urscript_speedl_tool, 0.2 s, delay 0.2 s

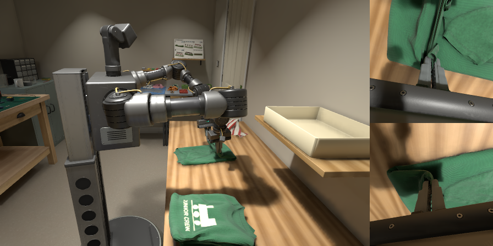R 190 501 965, 7 98 19, -97 11 -23, 4. L 157 500 1108, 17 95 -25, -97 11 -24, 4. Base. Camera 566, 1 34 94, 100 -2 0

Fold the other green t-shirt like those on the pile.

speedl(in_tool([-0.003, 0.117, -0.012, 0.22, -0.03, -0.03]), a=5) # right
rq_move(255) # right
speedl(in_tool([0.004, 0.117, -0.011, 0.21, -0.05, 0.07]), a=5) # left
rq_move(253) # left
set_base([0.000, 0.000, 0.00])
